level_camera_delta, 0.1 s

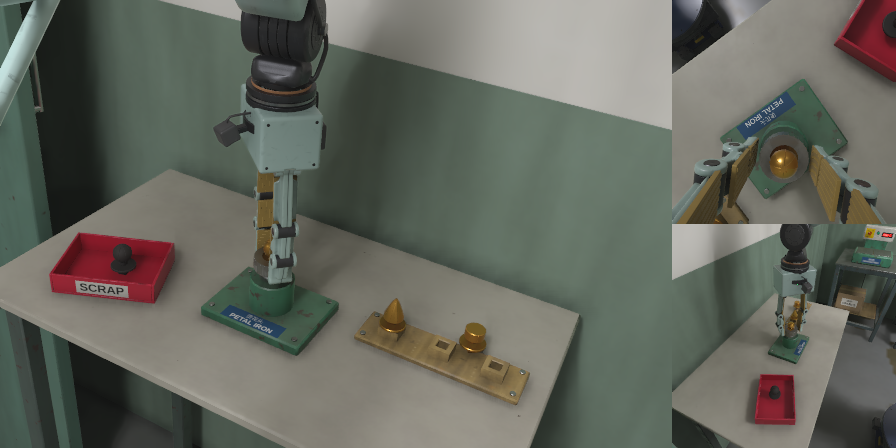R -40 601 879, 0 100 0, -32 0 95, 65. Camera 713, 4 53 85, 100 -8 0

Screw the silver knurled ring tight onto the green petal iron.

R500500500500460500500
